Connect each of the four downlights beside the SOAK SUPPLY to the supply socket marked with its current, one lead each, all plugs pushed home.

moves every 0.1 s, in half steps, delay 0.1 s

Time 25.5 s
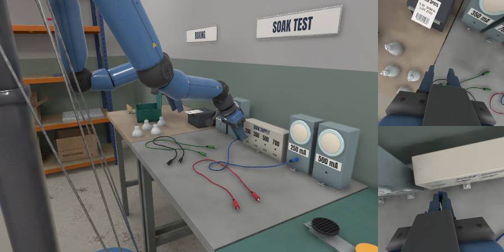C517 R553584496545587522544500410010e478509424 L487563533525594523566500425034e401521486

R512496507
R519494511503500496500
R526492517504500494500
R534490520504500494500
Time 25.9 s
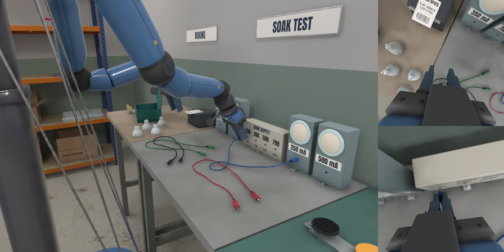C517 R554583497545587521544499410010e480507427 L486562532526594523566500425034e400521486

R538490524505500491500
R541488525507500488500
R544486528
R547484529
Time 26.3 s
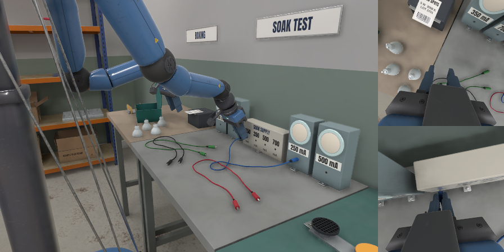C517 R555583497545587521544499410010e481506428 L485562532526594523566500425034e400521486

R544484528507500488500
R541484527509500487500
hold
hold
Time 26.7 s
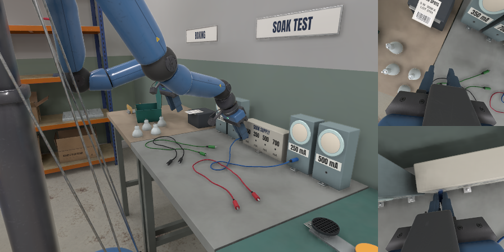C517 R556583497545587521544498410010e482505429 L486562532526594523566500425034e400521486

R532488520507500492500
R521492512506500495500
R512496507505500496500
R505500502504500498500
R502502499502500499500
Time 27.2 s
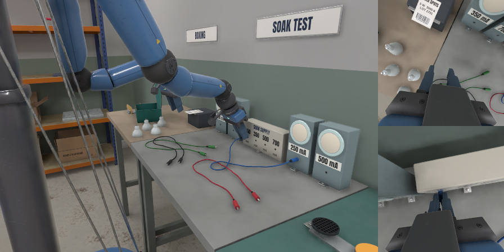C517 R556583497545587521544499410010e481506427 L487562533525594523566500425034e401521486

R499502498
R499502498500500500500
hold
hold
